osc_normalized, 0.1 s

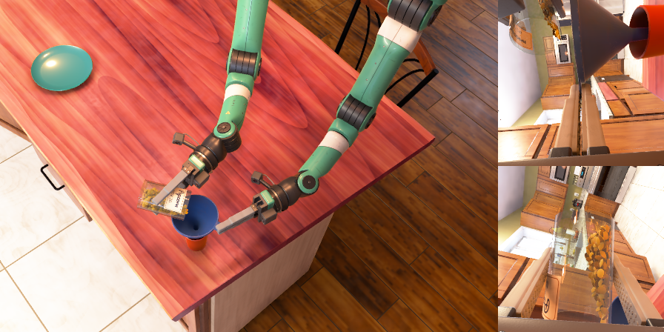R 618 -126 230, 98 -21 -5, -9 -19 -98, 68. L 571 17 165, 86 -51 0, 0 0 -100, 2. Base. Camera 1049 264 1355, -48 -19 -86, -47 88 6

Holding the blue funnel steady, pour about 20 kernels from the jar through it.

[0.000, 0.003, 0.002, -0.006, -0.001, -0.001, -0.58, 0.000, 0.000, 0.000, 0.000, 0.000, 0.000, 0.93, 0.000, 0.000, 0.000]
